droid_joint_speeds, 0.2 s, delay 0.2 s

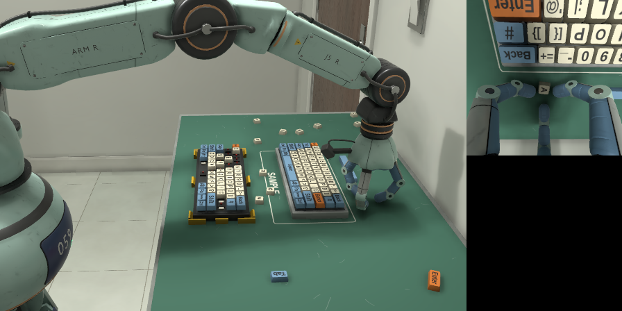R joints -9 69 43 0 64 -52, 678 112 14, 0 1 -100, 49 87 1, 31, tips 0 -24 133, 20 12 133, -20 11 133. Torso joints 318. Base. Camera 379 -752 540, 3 90 -43, 100 -4 0

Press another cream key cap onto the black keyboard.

[0.00, -0.08, 0.02, 0.00, 0.06, 0.00, 0.79, 0.000, 0.000, 0.000, 0.000, 0.000, 0.000, 0.000, 0.000, 0.000, 0.000, 0.000, 0.000, 0.00]
